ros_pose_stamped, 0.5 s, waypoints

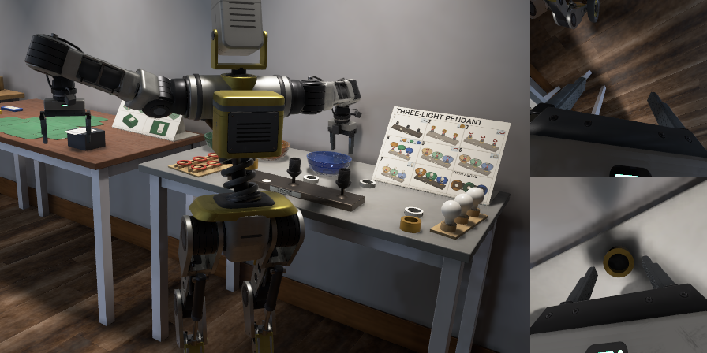R 518 -584 60, 6 -13 -99, -89 -46 0, 80. L 250 470 197, 0 0 -100, 0 100 0, 110. Base. Camera -1390 388 599, 90 -30 -30, -30 -95 5
right_pose: {position: {x: 0.5180, y: -0.5836, z: 0.0600}, orientation: {x: 0.853, y: -0.516, z: 0.061, w: 0.038}}
right_gripper: {position: 0.0795}
left_pose: {position: {x: 0.2498, y: 0.4698, z: 0.1972}, orientation: {x: 0.001, y: -1.000, z: 0.000, w: 0.000}}
left_gripper: {position: 0.1100}
base: {forward: 0.0000, left: 0.0000, turn_left: 0.000}

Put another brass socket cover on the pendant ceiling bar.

right_pose: {position: {x: 0.5182, y: -0.5835, z: 0.0272}, orientation: {x: 0.853, y: -0.516, z: 0.061, w: 0.037}}
left_pose: {position: {x: 0.2499, y: 0.4697, z: 0.1972}, orientation: {x: 0.000, y: -1.000, z: 0.000, w: 0.000}}
